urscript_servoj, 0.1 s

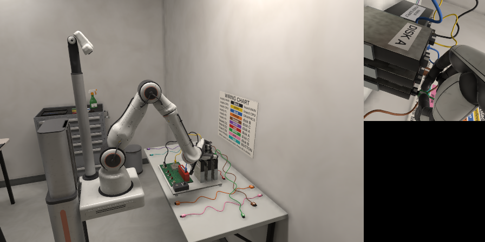R joints 4 26 129 -33 -69 -36, 691 116 183, 94 3 -35, -1 100 5, 0, tips 23 51 155, 27 80 158, 9 64 89, -15 61 79, -31 60 72. Torso joints 535. Base. Camera 27 -1048 814, 33 90 -29, 94 -35 -1
servoj([0.0668, 0.4576, 2.2494, -0.5730, -1.2074, -0.6333])
rq_move(255)
set_thumb([0.023, 0.051, 0.155])
set_index([0.027, 0.080, 0.158])
set_middle([0.009, 0.064, 0.089])
set_ring([-0.015, 0.061, 0.079])
set_little([-0.031, 0.060, 0.072])
set_torso([0.535])
set_base([0.000, 0.000, 0.0000])

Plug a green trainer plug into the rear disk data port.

servoj([0.0785, 0.4854, 2.2450, -0.5569, -1.2589, -0.6046])
set_thumb([0.029, 0.072, 0.143])
set_index([0.030, 0.058, 0.144])
set_middle([0.009, 0.064, 0.088])
set_ring([-0.015, 0.062, 0.078])
set_little([-0.031, 0.060, 0.071])
set_base([0.000, 0.000, -0.0001])
